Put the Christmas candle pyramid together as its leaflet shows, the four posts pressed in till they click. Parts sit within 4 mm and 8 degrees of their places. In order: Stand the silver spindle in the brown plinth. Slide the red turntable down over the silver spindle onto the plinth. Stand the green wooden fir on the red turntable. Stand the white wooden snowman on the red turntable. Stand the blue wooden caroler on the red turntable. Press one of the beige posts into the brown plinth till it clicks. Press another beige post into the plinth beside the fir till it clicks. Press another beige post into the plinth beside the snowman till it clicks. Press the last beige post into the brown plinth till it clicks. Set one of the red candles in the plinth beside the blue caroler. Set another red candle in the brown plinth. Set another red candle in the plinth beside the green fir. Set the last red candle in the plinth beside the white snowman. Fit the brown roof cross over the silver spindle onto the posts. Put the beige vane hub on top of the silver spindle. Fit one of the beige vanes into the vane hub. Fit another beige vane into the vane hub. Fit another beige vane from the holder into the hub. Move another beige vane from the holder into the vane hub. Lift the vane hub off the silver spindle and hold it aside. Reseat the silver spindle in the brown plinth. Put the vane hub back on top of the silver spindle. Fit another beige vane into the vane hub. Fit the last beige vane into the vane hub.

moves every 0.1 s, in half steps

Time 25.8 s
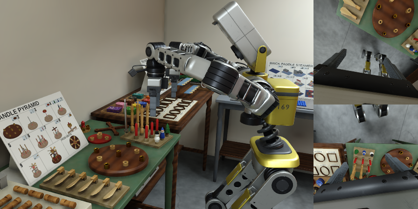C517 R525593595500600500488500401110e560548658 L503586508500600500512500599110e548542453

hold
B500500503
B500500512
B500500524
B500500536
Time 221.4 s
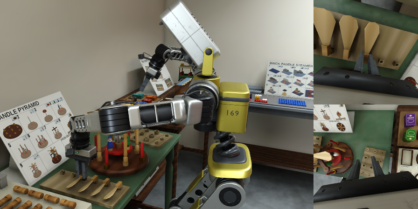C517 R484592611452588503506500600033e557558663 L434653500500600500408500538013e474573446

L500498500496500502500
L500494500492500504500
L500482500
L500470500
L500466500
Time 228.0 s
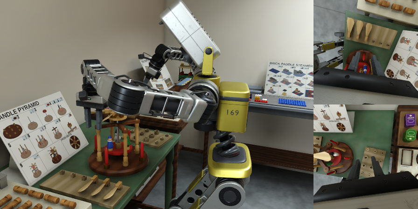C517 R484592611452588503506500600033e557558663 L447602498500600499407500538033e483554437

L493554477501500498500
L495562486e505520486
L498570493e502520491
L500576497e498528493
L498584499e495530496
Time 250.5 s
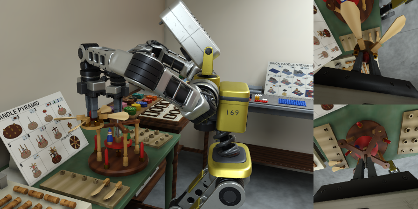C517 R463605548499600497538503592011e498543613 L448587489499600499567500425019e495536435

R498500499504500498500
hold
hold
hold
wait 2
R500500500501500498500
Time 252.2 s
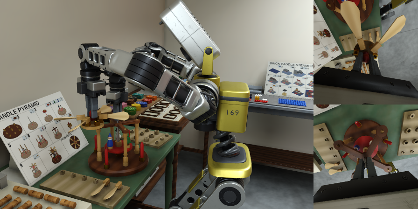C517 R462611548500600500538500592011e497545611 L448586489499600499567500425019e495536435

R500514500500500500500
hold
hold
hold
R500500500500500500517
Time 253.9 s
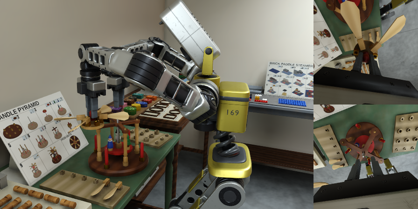C517 R464594551500600500538500592031e500539612 L448587490499600499567500426019e495536435

R528482549 L509500534
R537492566 L513498558
R546494578500500500504e547492574 L517498576
R548496585 L521500584
R548496585 L523500588501502498500e480472563
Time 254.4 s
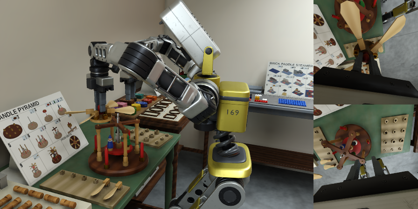C517 R474592569499600500538501592035e511537631 L452586506499600499567500425019e490531445

R548496585 L522500590
R551496584501500498505 L522498590500500500500
R551496584 L522498590
R548496585 L522500590
R548496585 L522500587
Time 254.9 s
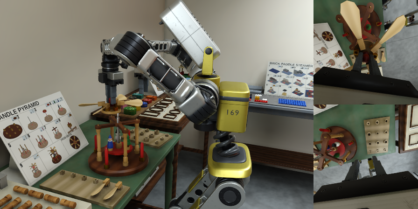C517 R488591592499600500538501592040e531543651 L458587531500600499566499425019e485525465

R548496582501500498504e581532549 L521500584
R543496573e572530537 L518510569
R534498561e559530528 L512518550
R523498543e544522518 L507524528501500498500
R515498527 L503524510
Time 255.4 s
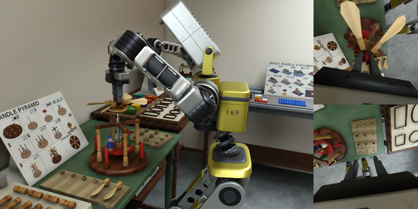C517 R499590611500600500538500592044e549552660 L463591548501600499566499425019e483525480

R509500512 L500514500
R502500504500500500500 L500504500
hold
hold
hold
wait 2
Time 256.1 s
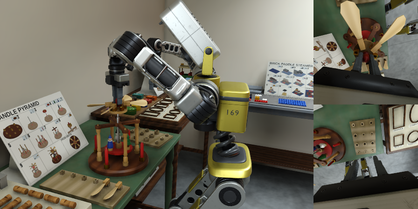C517 R500590612500600500538500592044e550553661 L463592548501600499566499425019e482526480

L501506498
L501512498500500503500
L498512499
L497510500
L500512500
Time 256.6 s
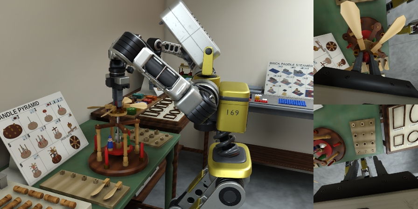C517 R500590612500600500538500592044e550553661 L462595548500600499566500425019e482526480

L502512501
L500512500
L500514500
L500514500
L500512500
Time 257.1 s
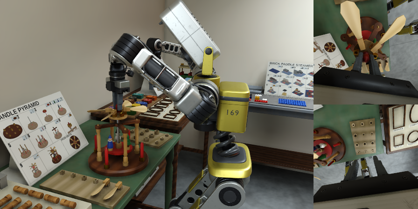C517 R500590612500600500538500592044e550553661 L463598548500600499566500425019e481527480

L500508500
hold
hold
hold
hold
L500500500500500500515
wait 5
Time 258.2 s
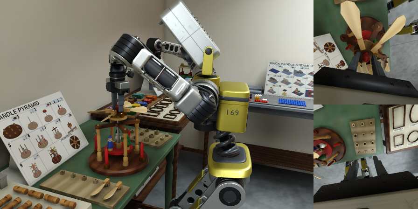C517 R500590612500600500538500592044e550553661 L463599548500600499566500425034e480528480

hold
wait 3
L500482500
L500464497
L501450496
L504448491500498500500e518478489
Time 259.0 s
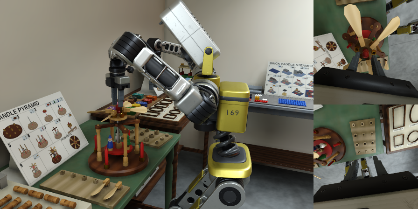C517 R500590612500600500538500592044e550553661 L463592548499600499566500425034e482526479

L509470472500494500500e518480473
L516500452500490500500
L522524431500486500500
L525538418500482500500
L522542416501482498500
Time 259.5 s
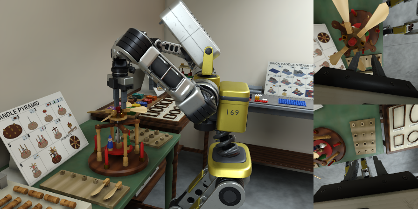C517 R500590612500600500538500592044e550553661 L468593533499600500574500433034e487523465

L515542418500482497500
L505542421498482499500
L495540424500482500500
L485540423500482500500e506548429
L477540425498484499500e497570428
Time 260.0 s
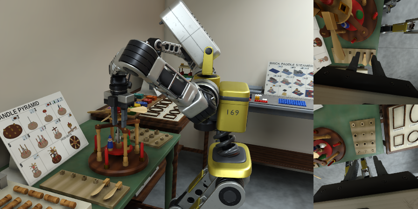C517 R500590612500600500538500592044e551553661 L468605511500600501585500447034e490531444

L471542430498484499500e497574435
L467542437499486502500e503564447
L472546448499488502500e504558458
L476550456500490500500e503552470
L481556465500492500500e501548476
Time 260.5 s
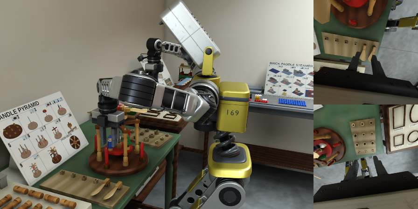C517 R500590612500600500538500592044e551553661 L460618494500600500591500458034e491549430

L486562472499494502500e498546483
L489570482499496502500
L493574490500496500500
L498576496e486540502
L500572500
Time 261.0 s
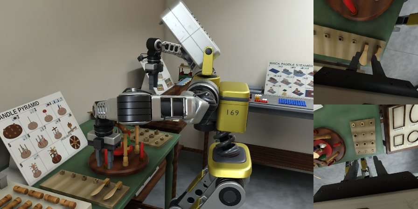C517 R500590612500600500538500592044e550553661 L458637490500600500592500462034e488560428

L500556500
L500536500
L500518500
hold
hold
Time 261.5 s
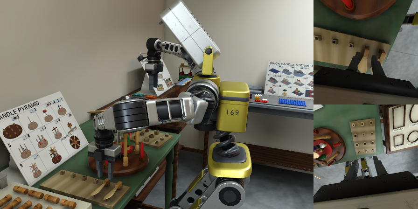C517 R500590612500600500538500592044e550552661 L458646490500600500592500462034e486564430

hold
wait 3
L501514498
L503528500
L503530500e495520504
L500524500e497522500
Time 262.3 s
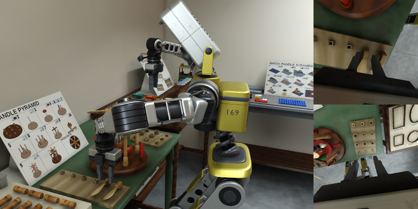C517 R500590612500600500538500592044e550553661 L458651490500600500592500462034e486566430

L498514499e499514502
Le500506500
hold
hold
hold
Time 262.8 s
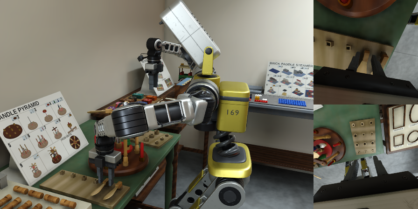C517 R500590612500600500538500592044e550552661 L458653490500600500592500462034e486568430

L500500500500500500466
hold
hold
hold
hold
L500498500496500502500
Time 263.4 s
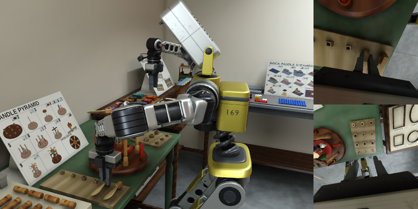C517 R500590612500600500538500592044e550553661 L458653490500600500592500462013e486568430

L500494500492500504500
L500482500493500502500
L502470501
L502466501
L500470500
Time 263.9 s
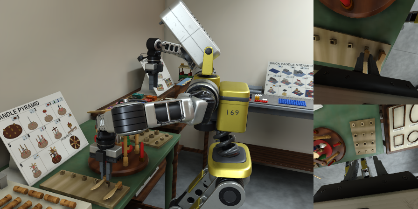C517 R500590612500600500538500592044e550553661 L458647490498600496592500462013e486566430

L500482500
hold
hold
hold
L499484502500502500500
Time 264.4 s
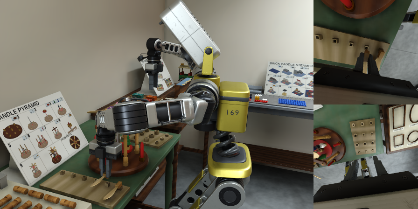C517 R500590612500600500538500592044e550553661 L458644490498600496592500462013e486565430

L494468505500504500500
L485460513500510500500
L473458522500520500500
R500500500 L461458531500528500500
L454458538500534500500e472474539
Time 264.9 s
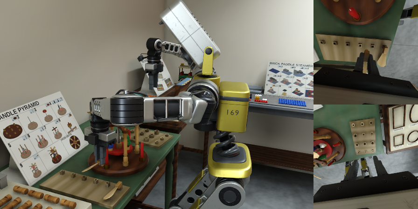C517 R500590612500600500538500592044e550553661 L452634494498600496586500449013e484561433

L452458539500536500500
L452458539500536500500
L451456541500536500500
L451456541499538502500
L452458539500536503500
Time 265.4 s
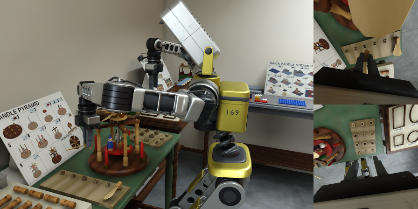C517 R500590612500600500538500592044e550552661 L438621507496600497560500420013e476556446

L454458538502534501500
L459462537500532500500
L467466533500530500500
L476466532500530500500
L479466531500530500500
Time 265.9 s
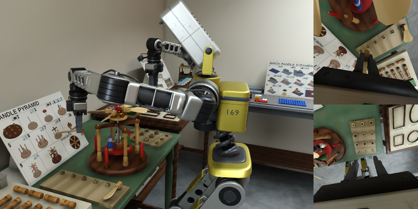C517 R500590612500600500538500592044e550552661 L428610516496600498533500406013e472553457

L486466532499528502500
L490468533500528500500
L496466532502528501500
L501468531502528501500
L509466532500528500500
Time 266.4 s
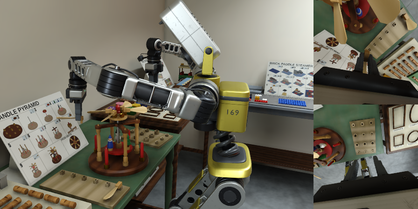C517 R500590612500600500538500592044e550552661 L427601525495600500506500400013e470550465

L513466533500528500500
L519466535500528500500
L524466534500528500500
L532464534500530500500
L539462538500534500500
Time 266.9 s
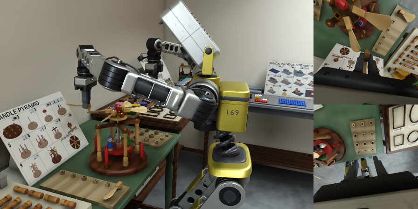C517 R500590612500600500538500592044e550552661 L434591535495600501477500403013e471546471

L544458541500536500500
L546458542500536500500e509472527
L546458542500536500500
L546458542500536500500
L542460540500532497500
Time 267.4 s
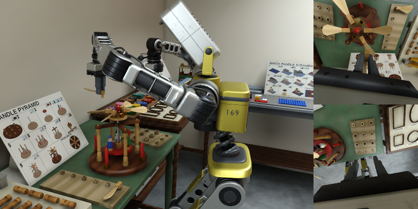C517 R500590612500600500538500592044e550553661 L446579547496600502445500416013e473540478

L536468535500530497500
L531480529500526500500
L527492523502520501500
L524506521500518500500
L518520519500516500500
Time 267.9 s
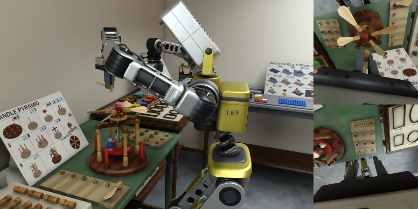C517 R500590612500600500538500592044e550553661 L454577554497600503428500430013e474538484

L515540514500512500500
L511554509500508500500
L505562504
L500562503
L500550500
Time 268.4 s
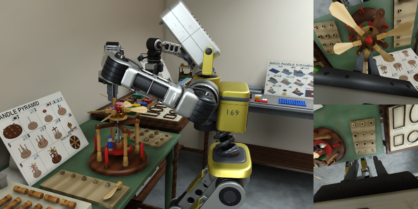C517 R500590612500600500538500592044e550553661 L456592556497600503425500434013e471544484

L500532500
L500516500
hold
hold
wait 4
L498506499500498500500
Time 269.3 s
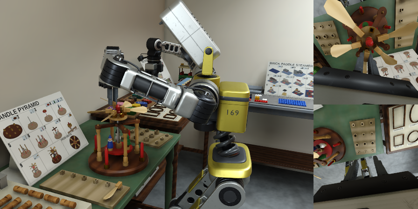C517 R500590612500600500538500592044e550553661 L456595556497600503425500434013e470546483

L498514499501496498500
L498518499
L497518500
L500516500499504502500
L502516501499508502500
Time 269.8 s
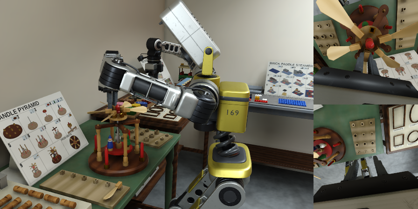C517 R500590612500600500538500592044e550553661 L456600555497600503425500434013e469548483

hold
L502502501
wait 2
L500500500
hold
L500500500500500500514
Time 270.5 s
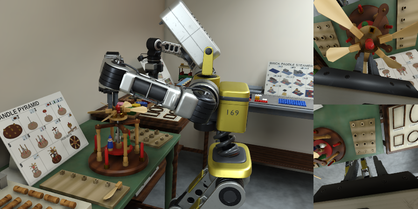C517 R500590612500600500538500592044e550553661 L456601556497600503424500435013e469549483

hold
hold
hold
hold
hold
L500484500
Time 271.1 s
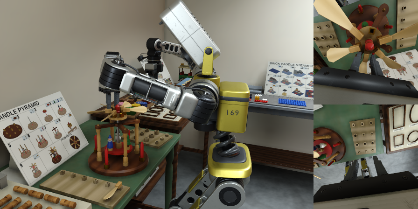C517 R500590612500600500538500592044e550553661 L456600556497600503424500435027e469549483

L500466500
L502452497500502500500
L503444492500504500500
L507450485502506501500
L511464479502510501500
